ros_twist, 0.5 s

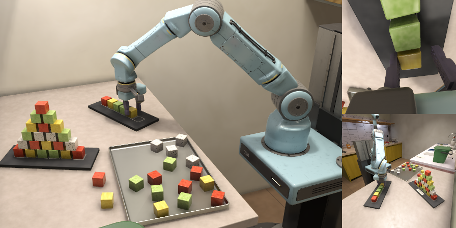R 553 -283 916, 0 0 -100, -90 -44 0, 47. Base. Camera 865 959 1543, -32 -83 -45, -93 36 0

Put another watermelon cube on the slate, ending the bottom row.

twist: {linear: {x: 0.027, y: 0.118, z: 0.072}, angular: {x: 0.00, y: 0.00, z: -0.06}}
gripper: {position: 0.047}
cmd_vel: {linear: {x: 0.000, y: 0.000}, angular: {z: 0.000}}
